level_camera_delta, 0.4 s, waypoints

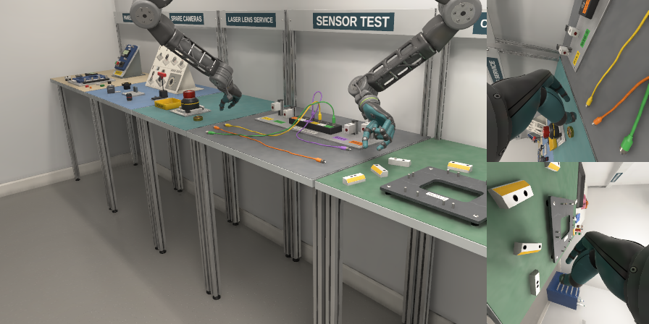R 352 442 1318, -50 59 -63, 78 0 -62, 15, tips 15 26 124, 15 68 125, 7 43 74, -10 40 66. L -96 442 1920, -43 76 48, -75 0 -67, 15, tips 15 -26 124, 15 -68 125, 7 -43 74, -10 -41 66. Base. Camera 539, -2 34 94, 100 6 0

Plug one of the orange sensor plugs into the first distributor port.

R500500500t500500500i500500500m500500500r500500500 L459556506518508517501t500500500i500500500m500500500r500501499 B500500500
